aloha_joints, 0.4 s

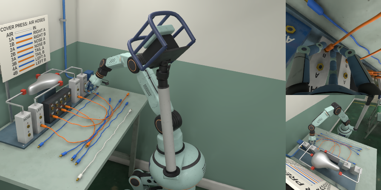R joints 31 26 80 37 44 -152, 607 -254 60, 49 9 -87, -18 98 0, 13, tips 0 -29 147, 6 4 148, -7 3 148. Torso joints 84. Base. Camera -206 1296 919, 23 -87 -44, -95 -30 10
[0.537, 0.448, 1.401, 0.648, 0.773, -2.649, 0.09, 0.000, -0.029, 0.147, 0.006, 0.004, 0.148, -0.007, 0.003, 0.148, 0.084, 0.000, 0.000, 0.000]

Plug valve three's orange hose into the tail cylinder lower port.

[0.554, 0.413, 1.472, 0.677, 0.756, -2.698, 0.00, 0.000, -0.021, 0.147, 0.003, 0.002, 0.147, -0.004, 0.002, 0.147, 0.084, 0.000, 0.000, 0.001]
